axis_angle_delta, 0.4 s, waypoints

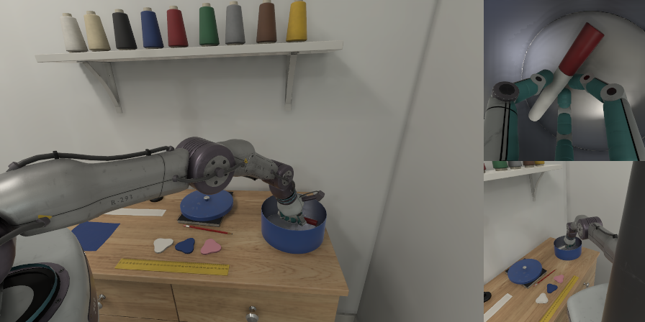R 675 36 42, 48 3 -87, -84 -26 -47, 15, tips 0 -20 123, 10 6 121, -10 6 122. Camera 184 -310 494, 57 72 -39, 77 -63 -3

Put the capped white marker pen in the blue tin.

position: 0.0 0.0 -1.6; rotation: 0.09 -0.99 0.06 0.9; gripper: 0.1; thumb: 0.0 0.2 -0.1; index: 0.3 0.1 0.0; middle: -0.2 0.1 -0.1
